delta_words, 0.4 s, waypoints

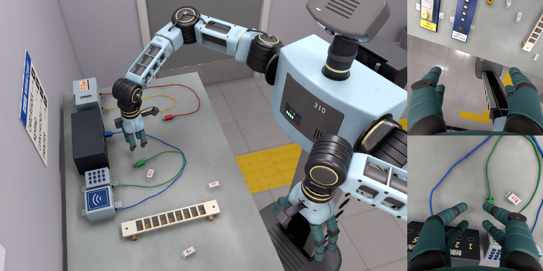R -236 907 808, -4 100 -1, 44 1 -90, 25, tips 19 -21 131, 19 21 131, -19 21 131, -19 -20 131. L 206 689 373, 0 100 0, -55 0 83, 112, tips 19 66 131, 19 -66 131, -19 -66 131, -19 66 131. Base. Camera 983, 0 74 68, 100 0 0

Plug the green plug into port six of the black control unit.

R right 34 down 25 near 27 ccw 8 open 1t500499499i500500500m500500500r500500500 L right 0 B500500500
